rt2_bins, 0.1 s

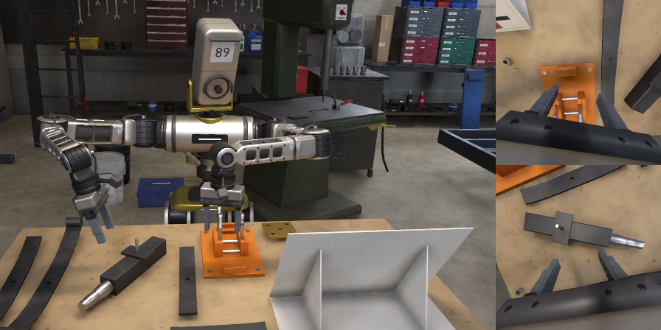R 460 -274 136, 2 27 -96, 100 -5 0, 72. L 444 35 138, 0 0 -100, -24 -97 0, 72. Base. Camera 1590 1 720, -94 8 -33, 7 100 3

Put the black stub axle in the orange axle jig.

0 131 125 126 124 128 95 89 122 109 125 129 129 122 89 128 128 128
